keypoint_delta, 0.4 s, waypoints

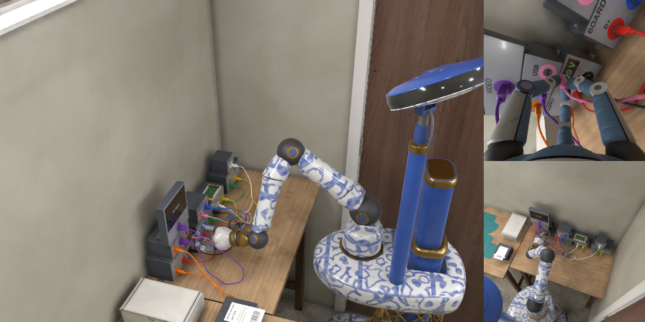R -218 1251 1429, -89 28 37, 20 95 -23, 6, tips 0 -14 146, 6 6 144, -8 7 144. Base. Camera 2189, -2 54 84, 100 4 0

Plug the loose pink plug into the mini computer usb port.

R493496490503483511496473512t500510495i493494496m508493495 B500500500
